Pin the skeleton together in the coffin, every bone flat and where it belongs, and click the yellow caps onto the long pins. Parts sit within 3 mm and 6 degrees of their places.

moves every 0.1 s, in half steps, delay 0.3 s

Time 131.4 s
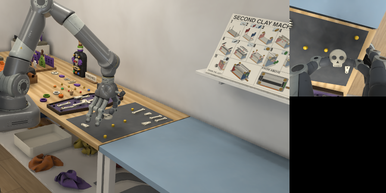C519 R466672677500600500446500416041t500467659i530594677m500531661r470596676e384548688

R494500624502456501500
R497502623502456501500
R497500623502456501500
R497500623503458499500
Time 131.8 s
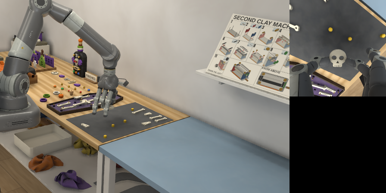C519 R465671700500600499471499404041t500467659i530594677m500531661r470596676e382549693

R495500623503458499500
R495500623500456500500
R497500623500456500500
R497500623503458499500
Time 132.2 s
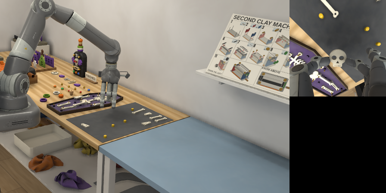C519 R464671728500600499505499400041t500467659i530594677m500531661r470596676e382554701

R496500621504458500500
R496504621502458501500
R497514617502460501500
R497536595503466499500
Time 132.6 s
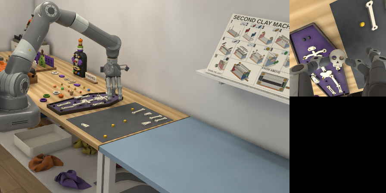C519 R463671756500600499538499407041t500467659i530594677m500531661r470596676e385562711

R499554564503476499500
R499554533
R501542507503498499500
R502522496
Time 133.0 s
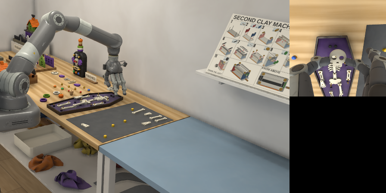C519 R462675780500600499564499423041t500467659i530594677m500531661r470596676e390574721

R501508498
hold
hold
hold
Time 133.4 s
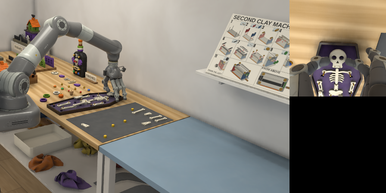C519 R462684785500600500568500427041t500467659i530594677m500531661r470596676e392579725

R501500498
hold
hold
hold
R500502500
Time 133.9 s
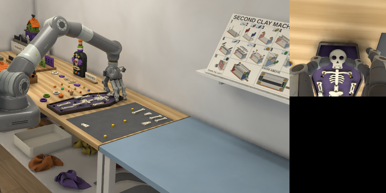C519 R462685785500600500568500426041t500467659i530594677m500531661r470596676e392579725

R501506498
R501508498
R500508500
R500508500
R500508500
hold
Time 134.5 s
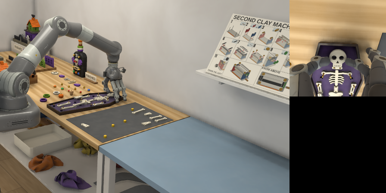C519 R462686785500600500568500426041t500467659i530594677m500531661r470596676e392580725

R500502500
R500502500
hold
hold
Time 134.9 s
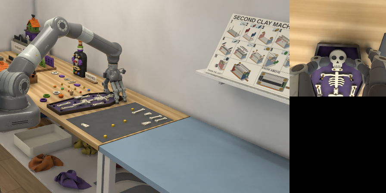C519 R462687785500600500568500426041t500467659i530594677m500531661r470596676e393580725

hold
Rt500502499m500496498r500499500
R500498500t500501500m500499500r500499500
Rt500498500m500502500r500501500
R500496500t500497500m500503500r500501500
Rt500495501m500505501
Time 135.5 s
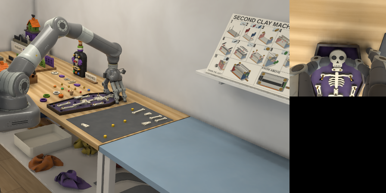C519 R462688785500600500568500426041t500467659i530594677m500531661r470596676e393580725

Rt500496502i500513494m500504502r500511494
Ri500519489r500517490
Ri500522486r500519488
R501498498i500517488r500516489
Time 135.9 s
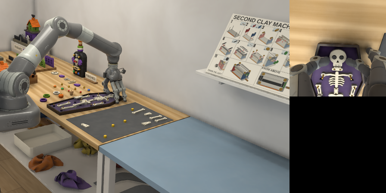C519 R462687785500600500568500426048t500464659i530595676m500535661r470597675e393580725

R501484498i500512491r500512491
R504464496t500505497i500507494m500496497r500508493
R522448478t500512497m500488497
R548444453500502500500m500488498r500502498
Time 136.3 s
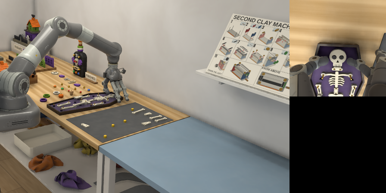C519 R462687785500600500568500426051t500462661i530619662m500536663r470619662e392580725

R571464430m500489500
R583486418t500508500m500490500
R588498412499502502500t500505500m500495500
R589498410t500502500m500495500
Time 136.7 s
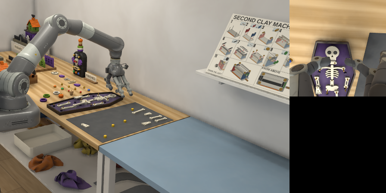C519 R467677779500600500567500426034t500470658i530624658m500527660r470624657e394576721

R589500410500502500500t500502500
R588502412t500503500m500498500e550516476
R588502412500502500500t500504500
R588500412t500501499m500497499r500499501
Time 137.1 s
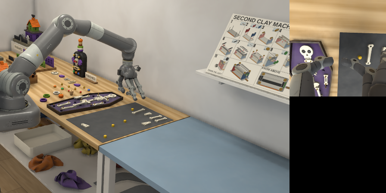C519 R487675760500600500566500425019t500476658i530624657m500519660r470625657e405575714

R589500410501502498500t500502498i500496504m500494497r500495504
R588500412t500502500i500501500m500501500r500501500
R588500412498502499500m500502501
R588502414
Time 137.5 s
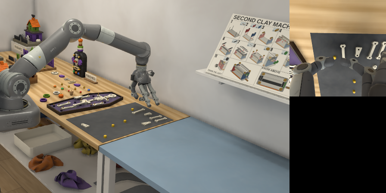C519 R506675741499600500566500425014t500479658i530624657m500517660r470624657e418580708

R581514422501502498500
R567524433m500501500
R541532458
R517532484
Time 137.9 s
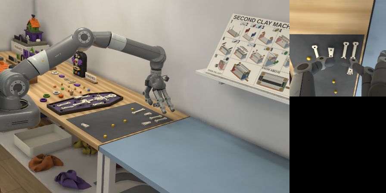C519 R528676719499600500565500424012t500481658i530624658m500516660r470625657e435592696

R504522500
R500510500
hold
hold
